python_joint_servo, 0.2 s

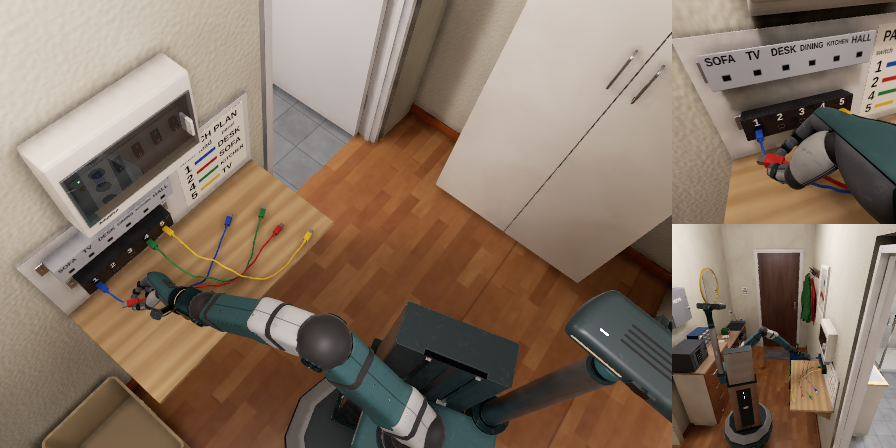R joints 98 40 95 -13 62, 1 -718 142, 46 -59 -67, -79 -61 0, 4, tips 16 32 124, 16 57 125, 7 45 63. Torso joints 614. Base. Camera 285 -226 1373, -48 -8 -87, -35 93 11
arm.servo_j([1.703, 0.697, 1.658, -0.225, 1.075])
arm.gripper.move(0.004)
arm.move_thumb(0.016, 0.032, 0.124)
arm.move_index(0.016, 0.057, 0.125)
arm.move_middle(0.007, 0.045, 0.063)
torso.move(0.614)
base.move(0.000, 0.000, 0.000)

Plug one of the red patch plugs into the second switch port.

arm.servo_j([1.704, 0.699, 1.656, -0.223, 1.074])
arm.gripper.move(0.000)
arm.move_thumb(0.018, 0.045, 0.120)
arm.move_index(0.018, 0.045, 0.121)
base.move(0.063, -0.003, -0.089)
